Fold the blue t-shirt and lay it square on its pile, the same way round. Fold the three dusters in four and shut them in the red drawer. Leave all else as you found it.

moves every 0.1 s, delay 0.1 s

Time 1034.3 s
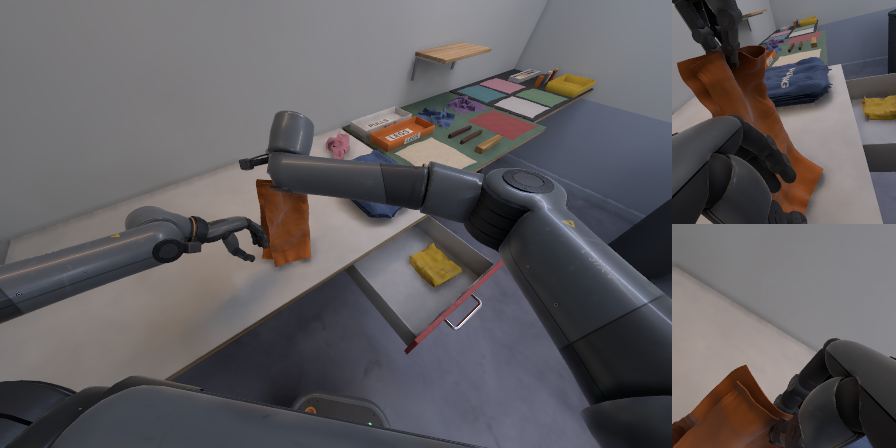C549 R464596371494599509462489592000t514537624i524549624m506550625r487547621e558555304 L446622335540591491456510411028t517476624i525432625m506431625r485430621e373555244 E509549

R518470507502506502500e512486500 L482464527496489489500
R516473506502505502500e511487500 L485463524496489489500
R514477505501504502500e510490498 L489463521498491490500
R513479504500504502500 L493463519499492491500e500502503
R511480504500503502500 L495462518500492491500e500496504
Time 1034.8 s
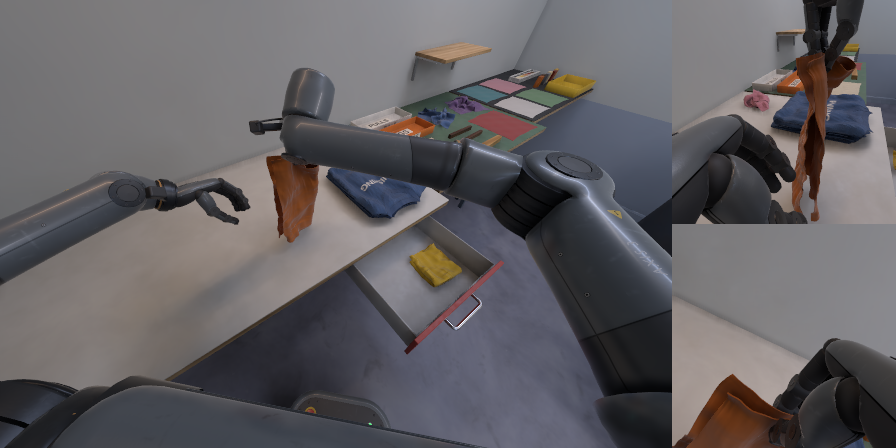C549 R473580375491599512471486595000t514537624i524549624m506550625r487547621e565549303 L437602350559580495476511403029t517476624i526431625m506431625r485431621e373559244 E509549

R510481503501503501500 L496463517500492491500e500493505
R510483503501503501500 L499462517500492491500
R509484503501503502500 L501461516500492491500
R508485502500503502500 L504460515500492491500
R507487502500503501500 L506460515501492490500
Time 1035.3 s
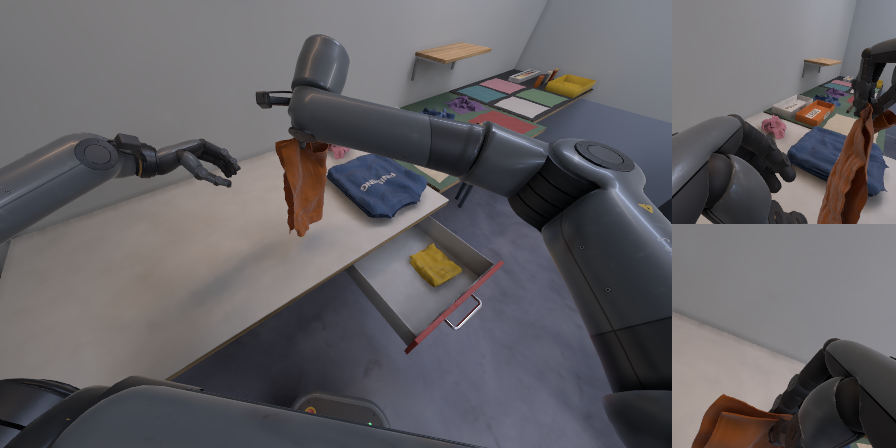C549 R478571377488598514477484596000t514537624i524549624m506550625r487547621e569545303 L436581360572569504493513401029t517476624i526431625m506431625r485430621e373556247 E509549

R506489501501503501500 L508460514501491490500e501482507
R504492501501503501500 L509462512500492491500
R502495500500502501500 L507476506500495495500
L502491502
hold
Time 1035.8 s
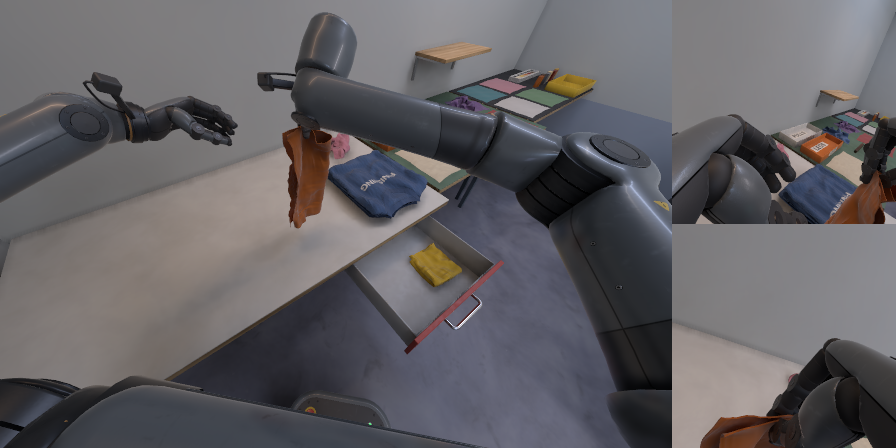C549 R481565378487598515482483597000t514537624i524549624m506550625r487547621e570543302 L440561367581557515509514401029t517476624i526431625m506431625r485430621e373549250 E509549

hold
hold
hold
hold
hold
